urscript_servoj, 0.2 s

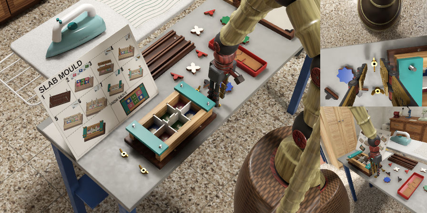R joints 17 5 44 107 0 24 -13, 439 -122 891, 0 0 -100, 7 100 0, 34. Torso joints 262. Base. Camera -156 816 2207, 43 -45 -78, -73 -69 0
servoj([0.2926, 0.0919, 0.7615, 1.8703, 0.0041, 0.4112, -0.2222])
rq_move(189)
set_torso([0.262])
set_base([0.000, 0.000, 0.0000])

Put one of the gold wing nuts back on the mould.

servoj([0.2922, 0.1143, 0.7756, 1.8585, 0.0032, 0.3877, -0.2209])
rq_move(195)
set_base([0.000, 0.000, -0.0001])
